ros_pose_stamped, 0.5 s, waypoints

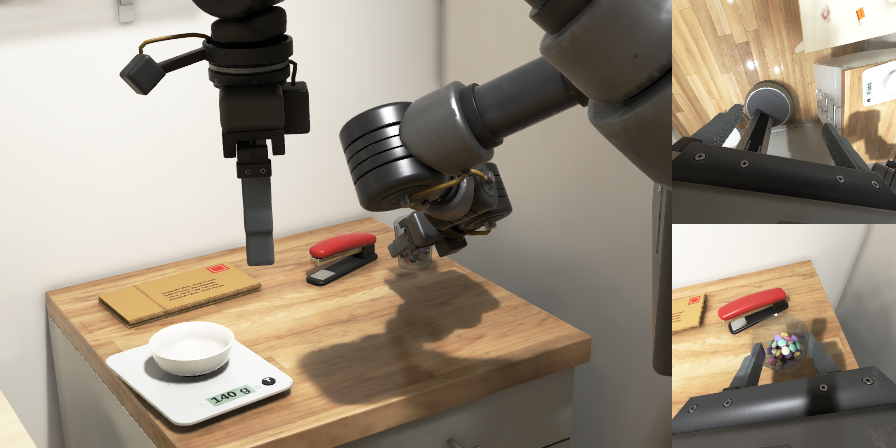R 463 -652 945, 55 -58 -60, -70 -71 5, 56. L 448 81 1251, 0 0 -100, 34 -94 0, 110. Camera 158 893 1573, 25 -90 -35, -97 -26 -3
right_pose: {position: {x: 0.4630, y: -0.6524, z: 0.9448}, orientation: {x: 0.832, y: -0.328, z: 0.405, w: 0.190}}
right_gripper: {position: 0.0559}
left_pose: {position: {x: 0.4480, y: 0.0810, z: 1.2511}, orientation: {x: -0.985, y: -0.172, z: 0.002, w: 0.001}}
left_gripper: {position: 0.1100}

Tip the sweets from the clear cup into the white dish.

right_pose: {position: {x: 0.5107, y: -0.6034, z: 0.9649}, orientation: {x: 0.891, y: -0.108, z: 0.399, w: 0.189}}
right_gripper: {position: 0.0530}
left_pose: {position: {x: 0.4480, y: 0.0812, z: 1.2511}, orientation: {x: -0.985, y: -0.172, z: 0.002, w: 0.001}}
